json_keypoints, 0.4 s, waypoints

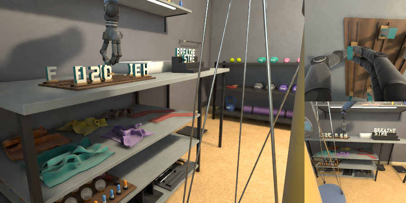R 779 -48 888, 13 0 -99, -99 -8 -12, 12, tips 0 -32 177, 15 2 173, -15 2 173. Base. Camera -118 645 906, 64 -74 -21, -76 -65 -2
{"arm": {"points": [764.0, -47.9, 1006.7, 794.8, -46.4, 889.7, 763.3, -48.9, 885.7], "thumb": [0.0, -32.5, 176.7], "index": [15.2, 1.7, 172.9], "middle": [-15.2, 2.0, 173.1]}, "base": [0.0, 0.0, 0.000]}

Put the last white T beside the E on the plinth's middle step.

{"arm": {"points": [745.9, -170.3, 1075.4, 771.4, -169.0, 957.7, 751.6, -170.6, 955.1], "thumb": [0.0, -26.8, 175.4], "index": [15.2, -3.5, 170.2], "middle": [-15.2, -2.2, 170.8]}}
